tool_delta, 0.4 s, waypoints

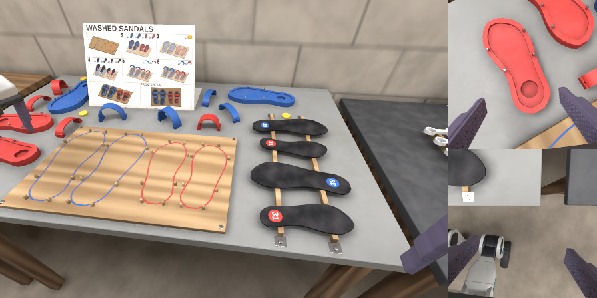R 332 322 104, 0 100 0, 96 0 -26, 128. L -574 350 439, -37 91 20, 48 0 88, 108. Base. Camera 441, 0 66 75, 100 0 0

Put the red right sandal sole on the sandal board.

R500500500500500500500 L548514527519510462500
